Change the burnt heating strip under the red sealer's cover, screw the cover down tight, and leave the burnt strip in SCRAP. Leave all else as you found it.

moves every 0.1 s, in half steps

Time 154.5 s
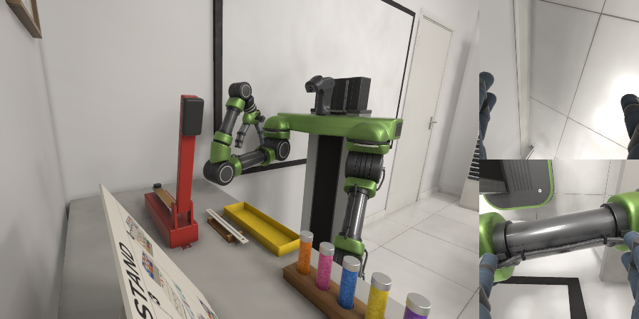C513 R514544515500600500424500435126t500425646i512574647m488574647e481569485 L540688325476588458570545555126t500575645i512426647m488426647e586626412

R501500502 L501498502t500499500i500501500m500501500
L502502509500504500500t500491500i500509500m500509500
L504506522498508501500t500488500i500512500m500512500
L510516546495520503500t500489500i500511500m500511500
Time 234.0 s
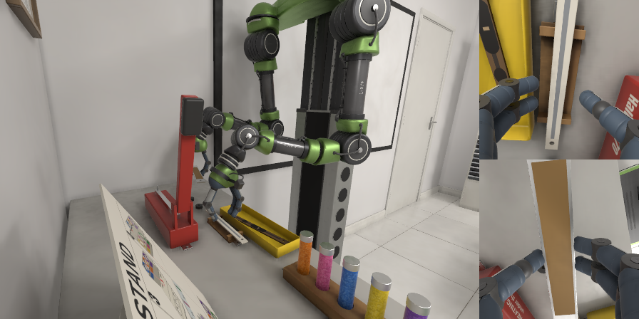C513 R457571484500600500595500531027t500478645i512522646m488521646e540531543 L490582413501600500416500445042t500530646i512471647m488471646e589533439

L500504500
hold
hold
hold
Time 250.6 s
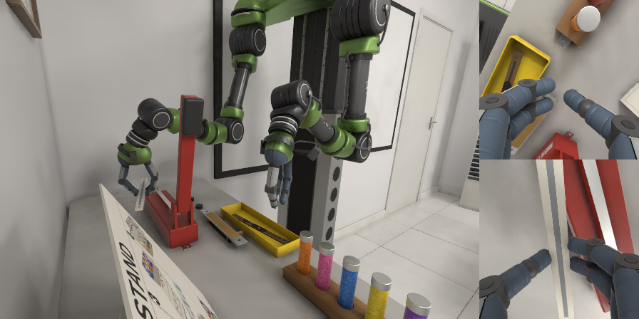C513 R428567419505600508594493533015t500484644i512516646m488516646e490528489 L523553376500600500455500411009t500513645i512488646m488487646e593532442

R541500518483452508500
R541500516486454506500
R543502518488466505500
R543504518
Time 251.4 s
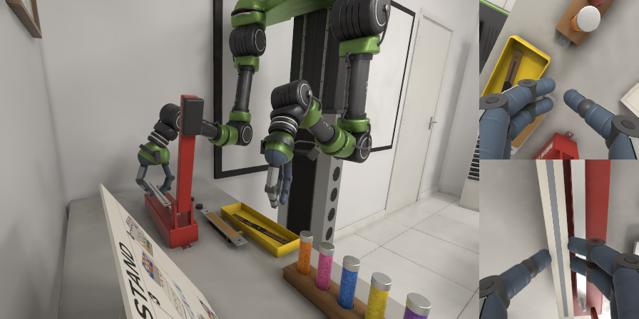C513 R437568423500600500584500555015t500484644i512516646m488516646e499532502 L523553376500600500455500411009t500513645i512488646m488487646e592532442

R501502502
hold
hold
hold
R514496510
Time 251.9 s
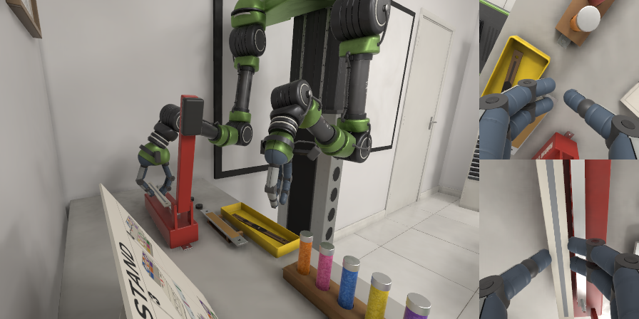C513 R437569423500600500584500555015t500484644i512516646m488516646e499532502 L523553376500600500455500411009t500513645i512488646m488487646e592532442

R528496518
R535494524
R533494524
R524498517
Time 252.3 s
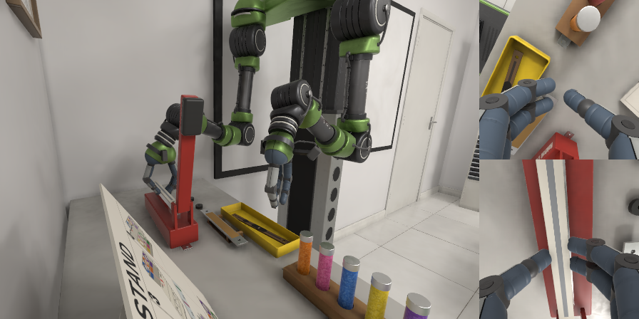C513 R441568426500600500584500555015t500484644i512516646m488516646e502533506 L523553376500600500455500411009t500513645i512488646m488487646e592532442

R514502510
R507504504
hold
R502502501
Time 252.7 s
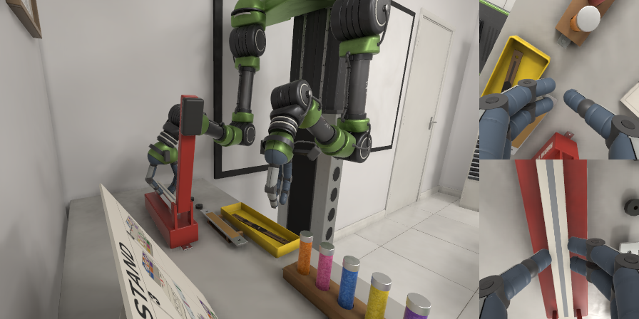C513 R443569427500600500584500555015t500484644i512516646m488516646e503533507 L523553376500600500455500411009t500513645i512488646m488487646e592532442

hold
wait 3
R499504502
R498508501
R498510501
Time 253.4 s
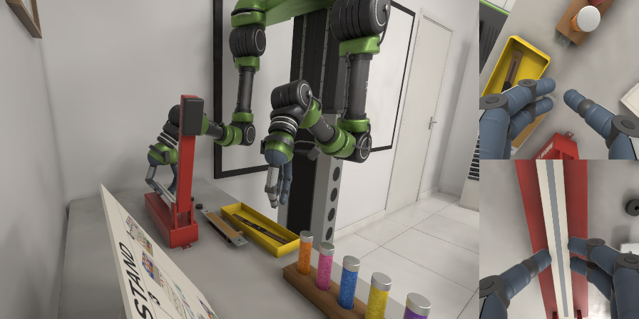C513 R442569427500600500584500555015t500484644i512516646m488516646e503533507 L523553376500600500455500411009t500513645i512488646m488487646e592532442

hold
R501506502
R501506502
R501506502
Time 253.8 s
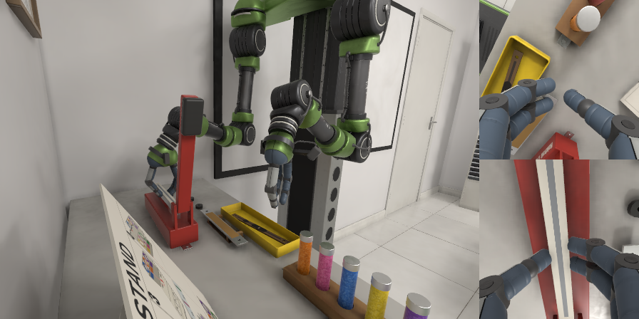C513 R442571427500600500584500555015t500484644i512516646m488516646e503533507 L523553376500600500455500411009t500513645i512488646m488487646e592532442

R502508501
hold
Rt500513495i500489496m500487495
hold
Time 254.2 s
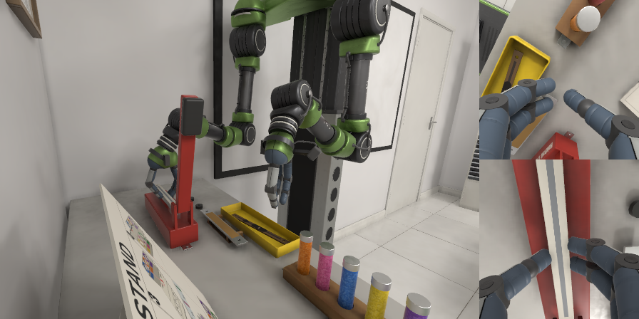C513 R442572427500600500584500555015t500484644i512516646m488516646e503533508 L523553376500600500455500411009t500513645i512488646m488487646e592532442

hold
R501500502
R501504502
R499508502
R499510502
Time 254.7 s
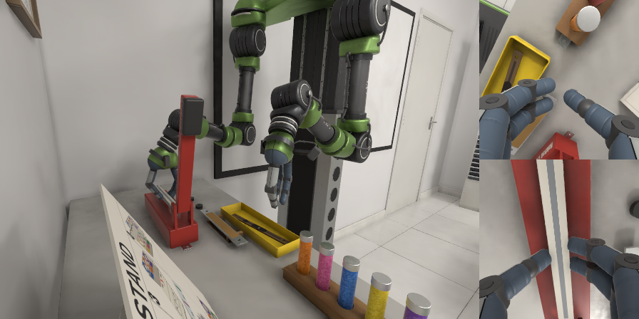C513 R442573427500600500584500555015t500484644i512516646m488516646e503533508 L523553376500600500455500411009t500513645i512488646m488487646e592532442

R500512500
R501512502
R501512502
R501512502
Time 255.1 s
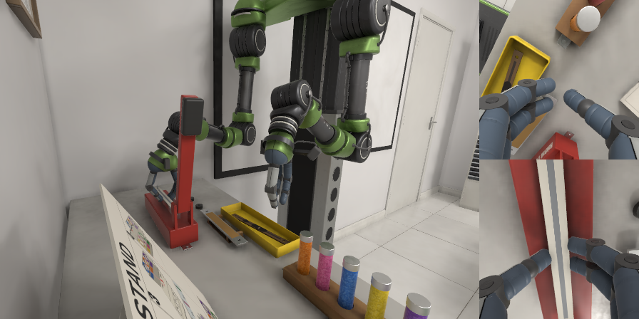C513 R442575427500600500584500555015t500484644i512516646m488516646e503533508 L523553376500600500455500411009t500513645i512488646m488487646e592532442

R501512502
hold
hold
hold
R499500502499500502500t500512496i500490497m500489496
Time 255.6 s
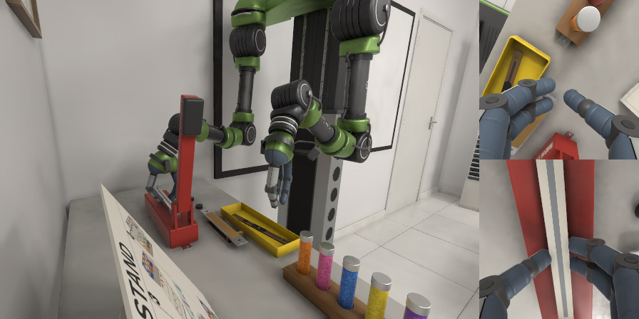C513 R442576427500600500584500555015t500484644i512516646m488516646e504533508 L523553376500600500455500411009t500513645i512488646m488487646e592532442

Rt500505498i500495498m500495498
Rt500499500i500501500m500501500
R500500500500500500500t500498500i500502500m500502500
R502490501t500497500i500503500m500503500
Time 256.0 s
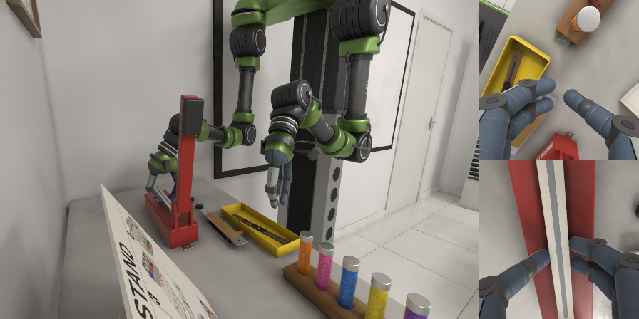C513 R442576427499600500584501555019t500482645i512518646m488518646e504533508 L523553376500600500455500411009t500513645i512488646m488487646e592532442

R502480501501500498500t500496500i500504500m500503500
R510464503t500490500i500509500m500509500
R521458506t500484500i500515500m500515500
R548464514
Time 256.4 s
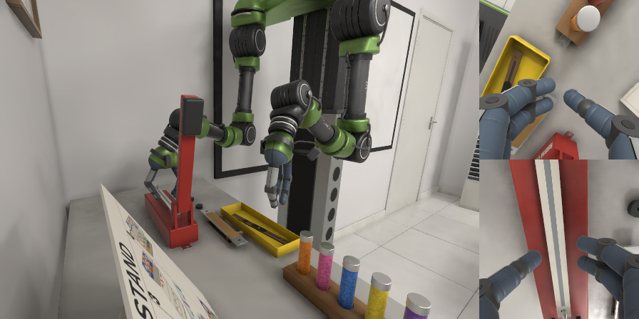C513 R444571427500600500584500555042t500470645i512529646m488529646e503533508 L523553376500600500455500411009t500513645i512488646m488487646e592532442

R577476522t500491500m500509500
R608488524i500504500
R626496519
R632508496
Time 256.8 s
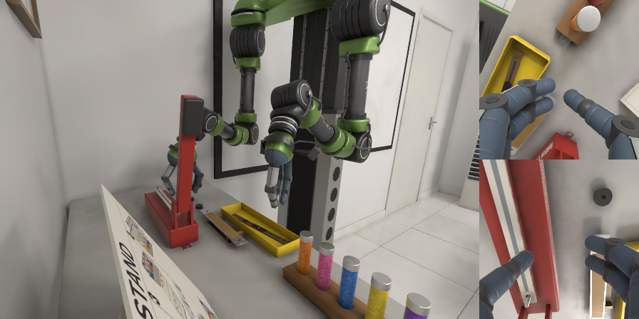C513 R459569430500600500584500555053t500464645i512535646m488535646e508533515 L523553376500600500455500411009t500513645i512488646m488487646e592532442

R629520470
R620532442
R612538426
R603538421500500500500
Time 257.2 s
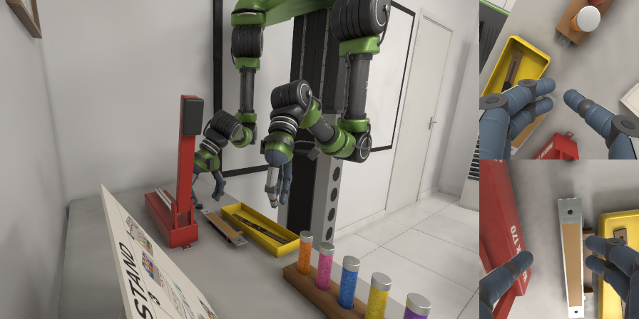C513 R477574421500600500584500555054t500464645i512535646m488535646e508533516 L523553376500600500455500411009t500513645i512488646m488487646e592532441

R594538425
R570538445
R545540465
R524532482
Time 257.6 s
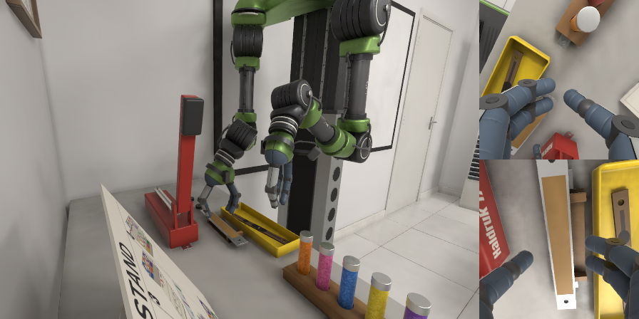C513 R487580412499600501584500555054t500464645i512535646m488535646e507533508 L523553376500600500455500411009t500513645i512488646m488487646e592532442

R510524494
hold
R502506501
hold
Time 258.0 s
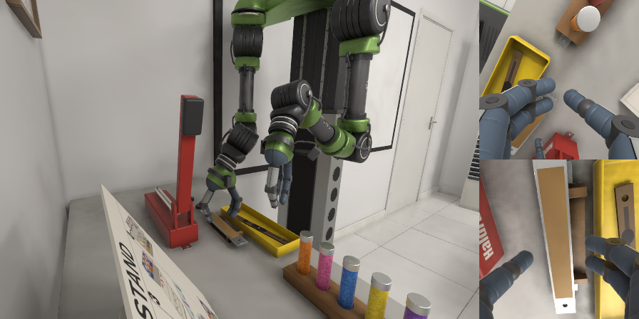C513 R488582412500600500584500555054t500464645i512535646m488535646e507533508 L523553376500600500455500411009t500513645i512488646m488487646e592532442

hold
hold
R499514502t500504500i500496500m500496500
R499528502t500511500i500489500m500488500
R499538502t500511500i500489500
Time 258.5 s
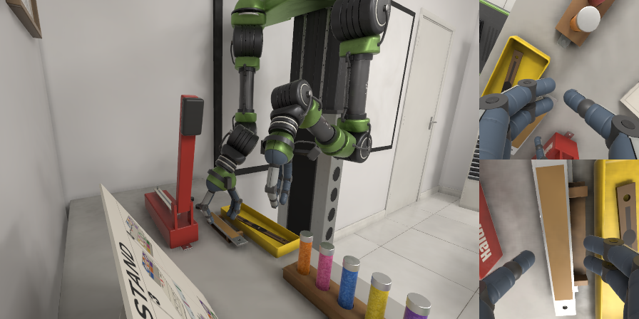C513 R488584412500600500584500555046t500468645i512531646m488531646e507533508 L523553376500600500455500411009t500513645i512488646m488487646e592532442

R502538501t500511500i500489500m500488500
Rt500501500i500499500m500499500
R502514501t500506499i500495499m500495499
Rt500512496i500492498m500491497
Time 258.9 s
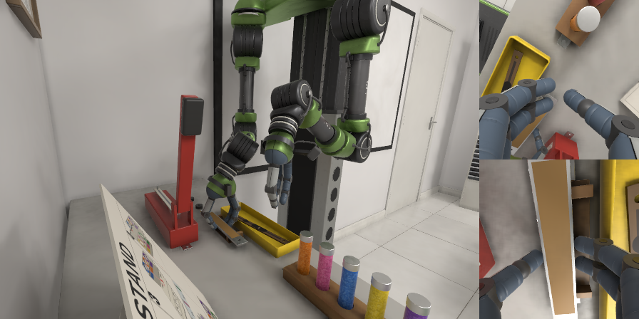C513 R488589412500600500584500555031t500476645i512523646m488523646e507533508 L523553376500600500455500411009t500513645i512488646m488487646e592532442

R499502502t500515495i500489497m500488496
hold
R499498502t500514496i500488497m500488497
R501486502
R499472502
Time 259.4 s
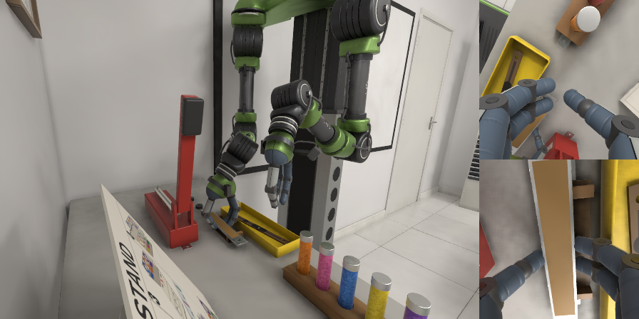C513 R488589412500600500584500555027t500478645i512522646m488522646e507533508 L523553376500600500455500411009t500513645i512488646m488487646e592532442

R494454507t500514495
R483442516
R461438535
R439440555
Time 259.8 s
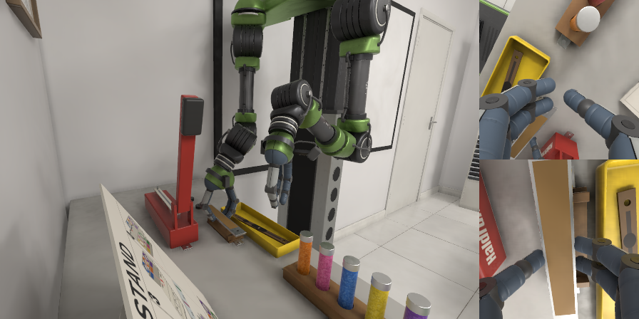C513 R486581413500600500584500555027t500478644i512522646m488522646e507533509 L523553376500600500455500411009t500513645i512488646m488487646e592532442

R420446571
R409448580
R404448583
R403450581
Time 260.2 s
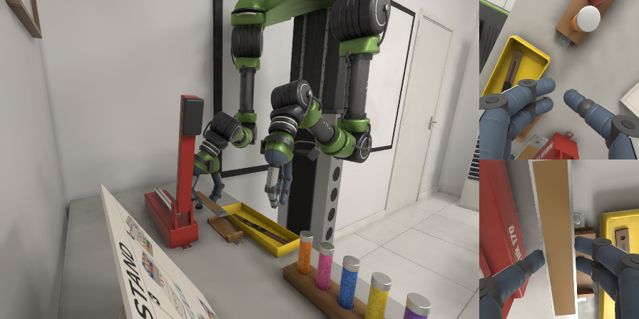C513 R473573424500600500584500555027t500478644i512522646m488522646e508533517 L523553376500600500455500411009t500513645i512488646m488487646e592532442

R393456563
R384464542
R381478508
R385490480
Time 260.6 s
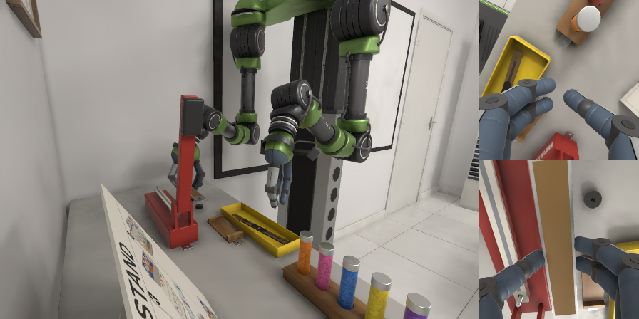C513 R457568432500600500584500555027t500478644i512522646m488522646e509533516 L523553376500600500455500411009t500513645i512488646m488487646e592532441

R403498467
R426500467
R454502479
R478504490
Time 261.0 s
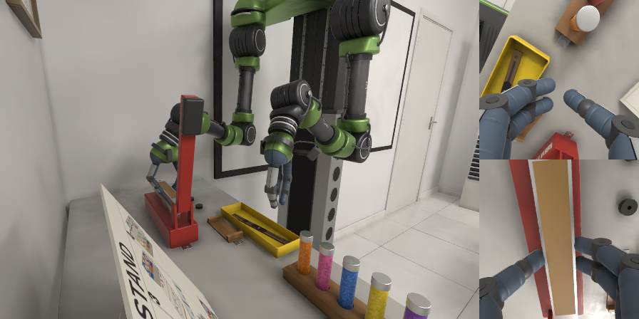C513 R443568427500600501584499555027t500478644i512522646m488522646e503533508 L523554376500600500455500411009t500513645i512488646m488487646e592532442

R492504498
hold
hold
hold
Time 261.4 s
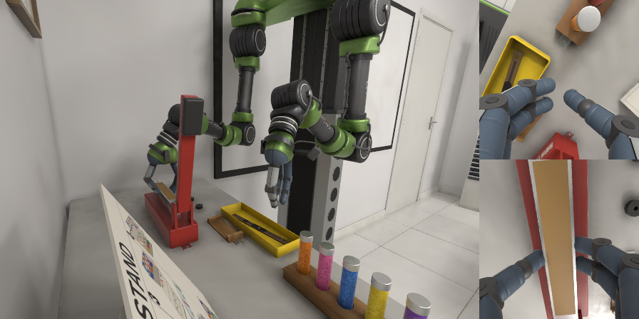C513 R442568427500600500584500555027t500478644i512522646m488522646e503533507 L523553376500600500455500411009t500513645i512488646m488487646e592532442

hold
R502502501
R502506501500498500500
R502510501
R502510501
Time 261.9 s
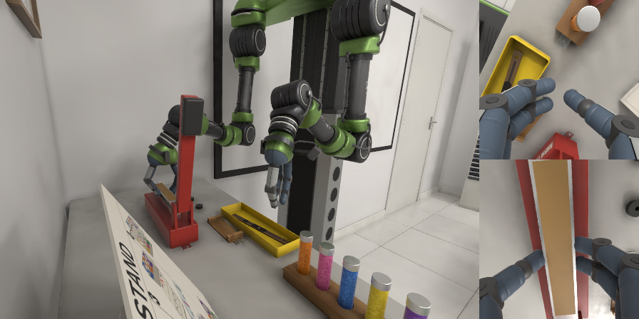C513 R442569427500600500583500555027t500478644i512522646m488522646e503533507 L523553376500600500455500411009t500513645i512488646m488487646e592532442

hold
R502506501
R502506501
R502506501
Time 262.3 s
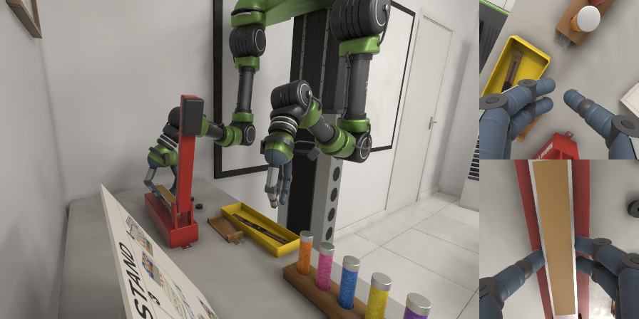C513 R442571426500600500583500556027t500478644i512522646m488522646e503533507 L523553376500600500455500411009t500513645i512488646m488487646e592532442

R501506502
R501504502t500513496i500488496m500487496
hold
hold
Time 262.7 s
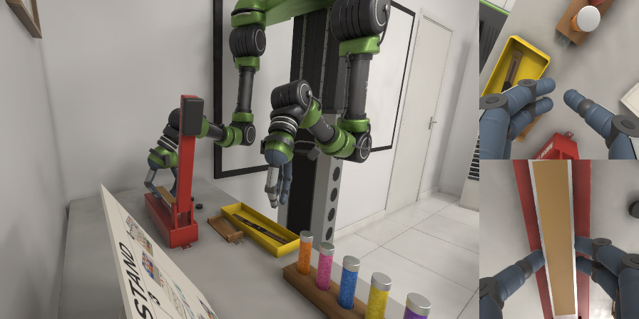C513 R442572427500600500583500556027t500478645i512522646m488522646e503533508 L523553376500600500455500411009t500513645i512488646m488487646e592532442

hold
R500500500
R500502500
R500506500
R500510500
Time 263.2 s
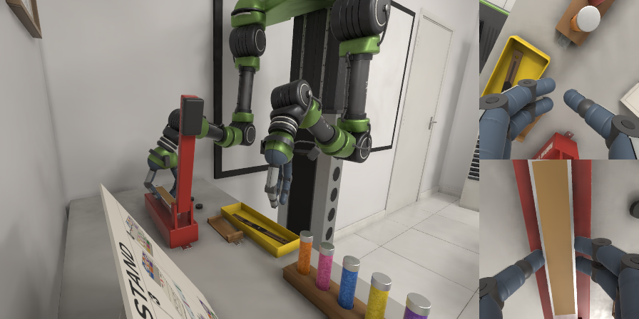C513 R442572426500600500583500556027t500478645i512522646m488522646e503533508 L523553376500600500455500411009t500513645i512488646m488487646e592532442

R501512502
R501512502
R501512502
hold
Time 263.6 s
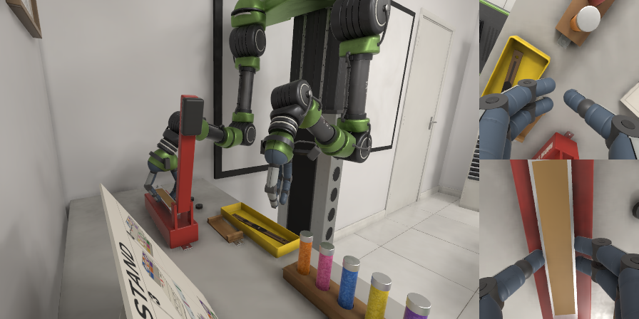C513 R442574427500600500583500556027t500478645i512522646m488522646e503533508 L523553376500600500455500411009t500513645i512488646m488487646e592532442

hold
hold
R502502501499500502500t500510497i500491497m500491497
Rt500503499i500497499m500497499
